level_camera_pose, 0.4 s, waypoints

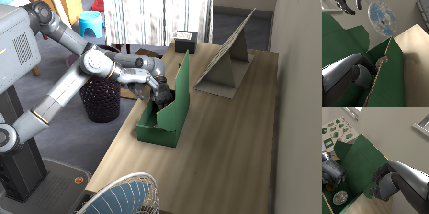R -60 681 877, 31 95 0, 94 -31 11, 20, tips 17 29 123, 25 65 124, 6 65 124, -14 65 121. L -3 894 996, 12 93 -34, -26 36 90, 0, tips 16 -49 120, 24 -53 125, 6 -53 124, -13 -52 121. Base. Camera 926, -1 64 76, 100 2 0
R485670469531595500594469511020t500500500i500500500m500500500r500500500 L499724499512593466474536590000t500500500i500500500m500500500r500500500 B500500500

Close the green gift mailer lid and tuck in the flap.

R498651472555583492584445497020m500499500 L499727499510594467473534590000t504482491i499518492m500508497
